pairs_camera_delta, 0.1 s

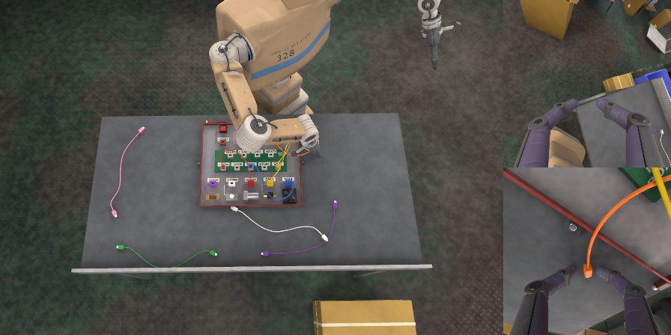R 254 -75 1531, 25 18 95, -53 -80 29, 27, tips 0 -22 146, 0 22 147. L 674 -387 1363, 36 72 60, -24 69 -68, 27, tips 0 22 146, 0 -22 147. Base. Camera 1437, 0 -34 -94

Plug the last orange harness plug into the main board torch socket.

R: position x=+0 y=+1 z=+4 rotation rx=-0.1 ry=+0.1 rz=+0.0 grip=-1 thumb thumb_x=+0 thumb_y=+0 thumb_z=+0 index index_x=+0 index_y=+0 index_z=+0 | L: position x=+0 y=+0 z=+0 grip=+1 thumb thumb_x=+0 thumb_y=+0 thumb_z=+0 index index_x=+0 index_y=+0 index_z=+0
